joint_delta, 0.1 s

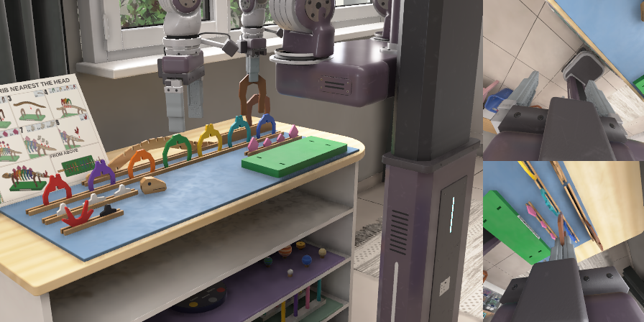R joints -2 45 16 80 0 38 -65, 534 -169 953, 3 0 -100, 93 -38 3, 5. L joints 73 4 33 122 1 22 -44, 137 438 1007, 0 -1 -100, 49 -87 1, 94. Torso joints 782. Base. Camera -695 1147 1280, 66 -68 -31, -72 -69 -2

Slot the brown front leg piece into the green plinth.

R523404547618496444664495 L499500500500500500501500 B500500500
